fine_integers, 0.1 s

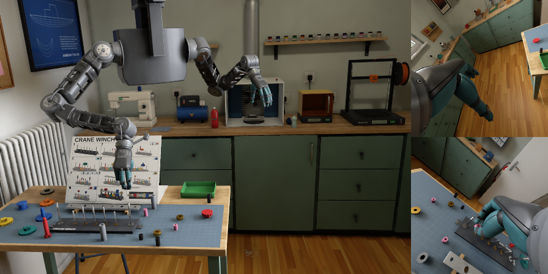R 501 -281 151, 0 -1 -100, 90 -43 0, 6, tips 16 39 122, 23 59 124, 6 60 124, -10 43 56. L 303 439 353, 0 0 -100, -100 0 0, 96, tips 15 12 123, 21 -106 124, 4 -106 125, -13 -107 122. Base. Camera 1680 -485 660, -88 40 -28, 42 90 -5
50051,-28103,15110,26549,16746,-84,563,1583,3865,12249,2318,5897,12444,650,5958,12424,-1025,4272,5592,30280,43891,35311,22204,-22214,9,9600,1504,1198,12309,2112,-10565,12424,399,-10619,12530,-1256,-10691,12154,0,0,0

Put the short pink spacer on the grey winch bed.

49920,-28811,16410,26622,16630,-84,0,1701,4892,11834,2208,5272,12237,550,5258,12124,-1023,4275,5585,30285,43885,35313,22204,-22214,9,9600,1504,1198,12309,2111,-10565,12424,399,-10619,12530,-1257,-10691,12154,0,0,0
